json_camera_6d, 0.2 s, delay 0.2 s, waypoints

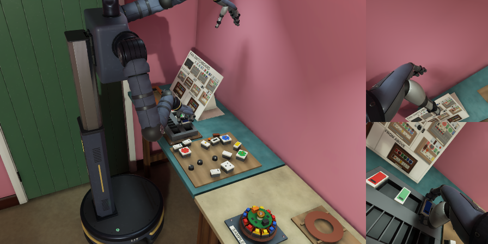R 12 0 1745, -1 81 58, 90 -24 35, 38, tips 15 20 124, 23 73 125, 7 73 125, -11 42 56, -22 42 51. L 221 -485 1552, -3 82 57, -91 21 -35, 96, tips 15 12 123, 21 -106 124, 4 -106 125, -13 -107 122, -28 -104 102. Base. Camera 1853, 3 -82 -57
{"right": {"position": [0.012, 0.000, 1.745], "rotation": [-0.426, -0.532, 0.732, 0.905, -0.244, 0.350], "gripper": 0.038, "thumb": [0.015, 0.020, 0.124], "index": [0.023, 0.073, 0.125], "middle": [0.007, 0.073, 0.125], "ring": [-0.011, 0.042, 0.056], "little": [-0.022, 0.042, 0.051]}, "left": {"position": [0.221, -0.485, 1.552], "rotation": [0.408, 0.532, -0.742, -0.912, 0.210, -0.351], "gripper": 0.096, "thumb": [0.015, 0.012, 0.123], "index": [0.021, -0.106, 0.124], "middle": [0.004, -0.106, 0.125], "ring": [-0.013, -0.107, 0.122], "little": [-0.028, -0.104, 0.102]}, "base": [0.000, 0.000, 0.000]}

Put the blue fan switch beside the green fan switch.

{"right": {"position": [0.012, -0.001, 1.744], "rotation": [-0.426, -0.521, 0.739, 0.904, -0.252, 0.344], "gripper": 0.050, "thumb": [0.015, 0.014, 0.124], "index": [0.023, 0.080, 0.125], "middle": [0.007, 0.081, 0.125], "ring": [-0.011, 0.041, 0.058], "little": [-0.021, 0.041, 0.052]}, "left": {"position": [0.222, -0.484, 1.553], "rotation": [0.408, 0.532, -0.742, -0.912, 0.210, -0.351], "gripper": 0.096, "thumb": [0.015, 0.012, 0.123], "index": [0.021, -0.106, 0.124], "middle": [0.004, -0.106, 0.125], "ring": [-0.013, -0.107, 0.122], "little": [-0.028, -0.104, 0.102]}, "base": [0.000, 0.000, 0.001]}
